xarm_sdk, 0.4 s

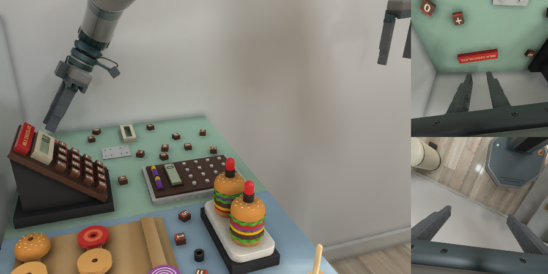R 318 -307 198, 0 0 -100, 0 100 0, 128. L 693 622 84, 8 55 -83, -99 14 -1, 33. Base. Camera -257 807 460, 74 -52 -43, -58 -81 0
right.set_servo_cartesian([317.7, -307.4, 198.4, -179.9, -0.1, -180.0])
right.set_gripper_position(850)
left.set_servo_cartesian([693.2, 621.6, 83.9, -179.6, 33.8, -97.6])
left.set_gripper_position(217)
base.move(0.0, 0.0, 0.0)

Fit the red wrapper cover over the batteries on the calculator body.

right.set_servo_cartesian([316.9, -306.9, 198.7, -180.0, -0.1, -180.0])
left.set_servo_cartesian([692.6, 622.5, 80.2, -179.7, 34.2, -97.8])
base.move(-0.1, 0.0, 0.0)
